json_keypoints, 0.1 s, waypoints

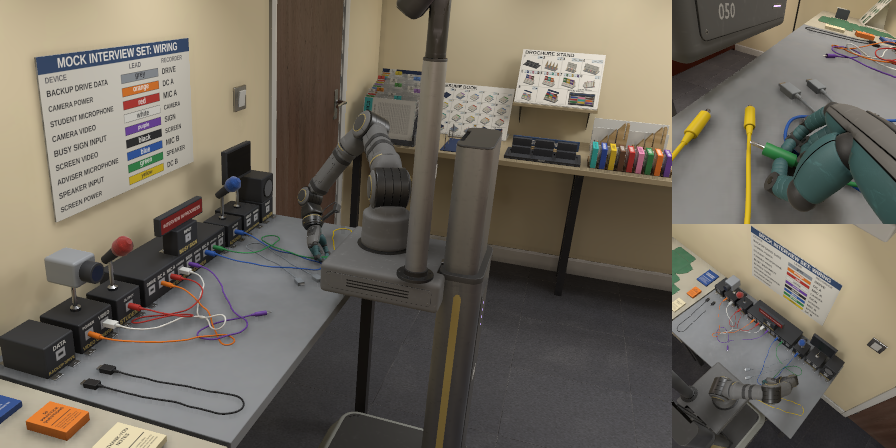R 268 -114 3, -54 4 -84, 8 100 0, 0, tips 15 31 90, 15 50 91, 6 37 54. Base. Camera -334 1544 806, 31 -88 -36, -94 -34 4
{"arm": {"points": [333.1, -119.4, 103.5, 267.1, -124.3, 2.9, 268.8, -104.3, 2.9], "thumb": [14.7, 31.3, 89.6], "index": [15.3, 50.4, 91.1], "middle": [5.6, 36.6, 54.1]}, "base": [0.0, 0.0, 0.000]}

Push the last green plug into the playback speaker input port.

{"arm": {"points": [344.3, -130.8, 130.0, 278.2, -129.4, 29.4, 281.7, -109.7, 29.4], "thumb": [15.7, 38.1, 86.1], "index": [16.7, 43.2, 87.5], "middle": [5.5, 36.6, 53.1]}, "base": [0.0, -0.1, 0.000]}
